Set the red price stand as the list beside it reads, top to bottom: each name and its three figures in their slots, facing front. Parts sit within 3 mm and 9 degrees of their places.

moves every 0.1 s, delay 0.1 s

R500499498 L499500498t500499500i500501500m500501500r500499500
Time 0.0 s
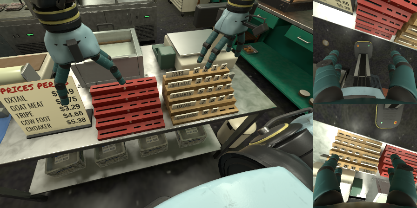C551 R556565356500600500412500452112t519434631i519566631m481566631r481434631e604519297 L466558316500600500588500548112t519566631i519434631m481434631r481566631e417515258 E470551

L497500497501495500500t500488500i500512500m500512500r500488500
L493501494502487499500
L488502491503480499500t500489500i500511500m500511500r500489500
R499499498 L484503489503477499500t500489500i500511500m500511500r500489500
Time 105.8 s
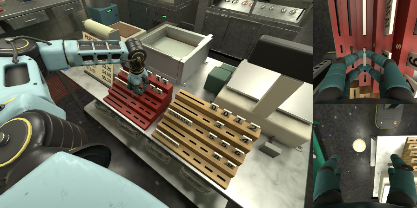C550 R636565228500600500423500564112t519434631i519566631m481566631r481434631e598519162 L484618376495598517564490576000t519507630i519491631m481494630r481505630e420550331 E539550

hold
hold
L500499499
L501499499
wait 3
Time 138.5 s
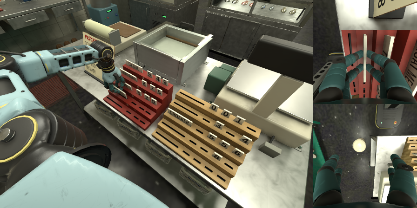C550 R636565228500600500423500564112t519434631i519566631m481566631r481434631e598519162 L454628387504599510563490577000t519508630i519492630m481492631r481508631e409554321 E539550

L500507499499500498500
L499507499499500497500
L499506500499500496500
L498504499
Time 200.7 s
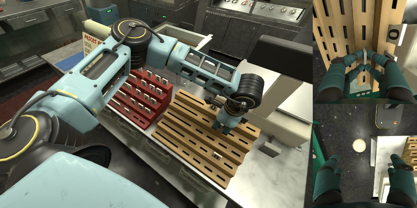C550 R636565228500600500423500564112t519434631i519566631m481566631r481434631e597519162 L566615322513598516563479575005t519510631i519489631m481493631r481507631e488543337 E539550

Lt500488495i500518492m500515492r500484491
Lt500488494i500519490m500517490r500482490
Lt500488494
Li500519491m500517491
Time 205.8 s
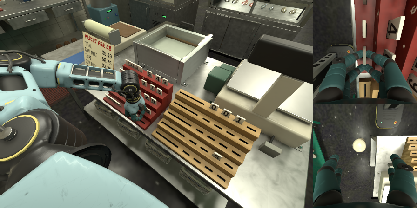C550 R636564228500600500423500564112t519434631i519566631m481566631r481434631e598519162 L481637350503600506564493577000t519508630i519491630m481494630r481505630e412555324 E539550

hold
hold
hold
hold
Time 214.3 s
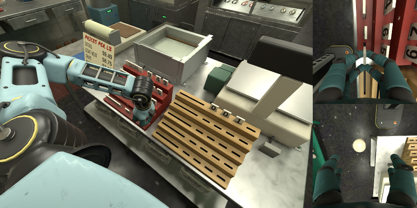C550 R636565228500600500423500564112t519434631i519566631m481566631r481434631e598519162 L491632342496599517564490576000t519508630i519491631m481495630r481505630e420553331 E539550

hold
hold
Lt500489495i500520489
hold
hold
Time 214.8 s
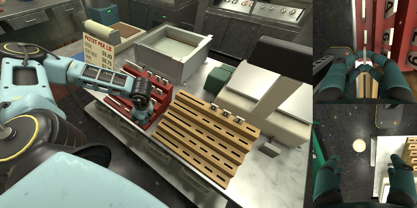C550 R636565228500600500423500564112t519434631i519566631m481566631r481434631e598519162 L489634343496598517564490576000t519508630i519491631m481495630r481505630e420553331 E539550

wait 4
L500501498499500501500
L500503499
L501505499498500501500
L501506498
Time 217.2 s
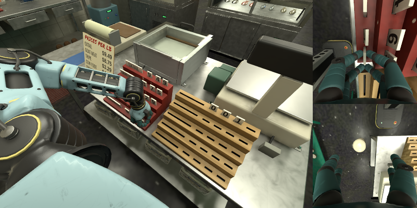C550 R636565228500600500423500564112t519434631i519566631m481566631r481434631e598519162 L489637343508599510563487576006t519511631i519488631m481492630r481508630e414554326 E539550

L499473497i500495500m500493501r500507501
L500461495501500499500t500505501i500495500m500492501r500508501
L504449493501500499500t500508501i500492500m500489501r500511501
L510441491502500499500t500507500m500491500
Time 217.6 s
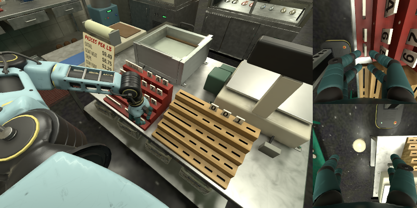C550 R636565228500600500423500564112t519434631i519566631m481566631r481434631e598519162 L489626342510599512563484576020t519518631i519482631m481483631r481516631e410554323 E539550

L518437490502501498500
L524438489
L528444489501501499500
L529452490501500499500
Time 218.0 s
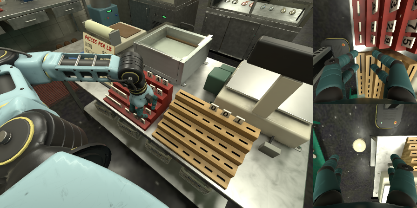C550 R636565228500600500423500564112t519434631i519566631m481566631r481434631e598519162 L496607339512598514563481575030t519523631i519477631m481477631r481523631e413551326 E539550

L524463492501500499500
L518474494
L510485495
hold
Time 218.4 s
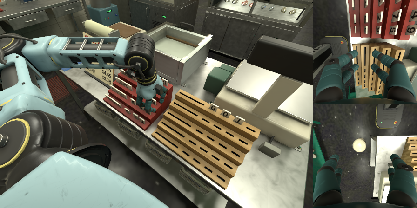C550 R636565228500600500423500564112t519434631i519566631m481566631r481434631e598519162 L502598337513598515563480575030t519523631i519477631m481477631r481523631e418548330 E539550

hold
hold
hold
hold
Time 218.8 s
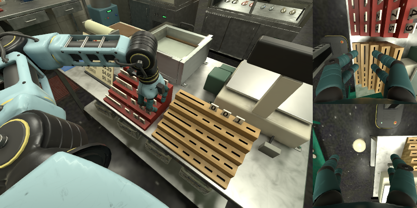C550 R636565228500600500423500564112t519434631i519566631m481566631r481434631e598519162 L503597337513598515563480575030t519523631i519477631m481477631r481523631e420547331 E539550

hold
hold
hold
hold
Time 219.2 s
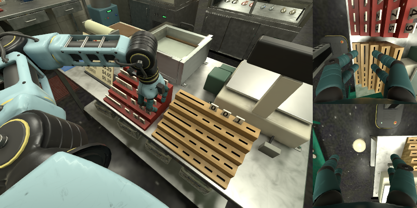C550 R636565228500600500423500564112t519434631i519566631m481566631r481434631e598519162 L503597337513598515563480575030t519523631i519477631m481477631r481523631e420547331 E539550

hold
hold
hold
hold
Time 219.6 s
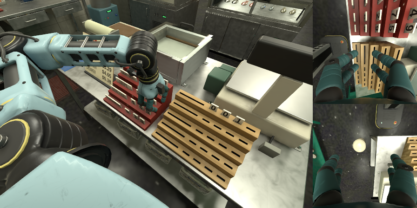C550 R636565228500600500423500564112t519434631i519566631m481566631r481434631e598519162 L503597337513598515563480575030t519523631i519477631m481477631r481523631e420547331 E539550

done
